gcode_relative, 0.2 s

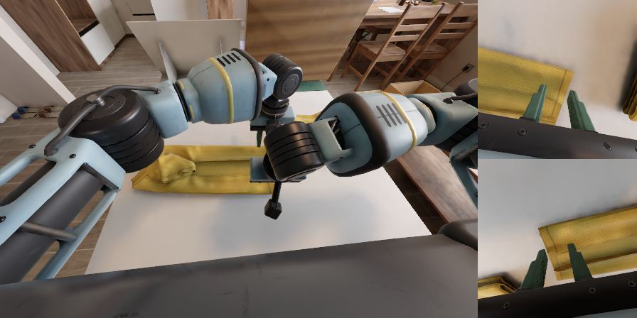R 407 -108 857, 31 -4 -95, 10 100 -1, 34. L 531 -126 863, 0 0 -100, -9 -100 0, 34. Base. Head -6 54. Camera 205 -7 1243, 58 -6 -81, -10 -100 0

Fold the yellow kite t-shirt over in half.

T1 G91 G1 X0.6 Y-0.7 Z-1.4
T2 G91 G1 X0.0 Y0.1 Z-2.1
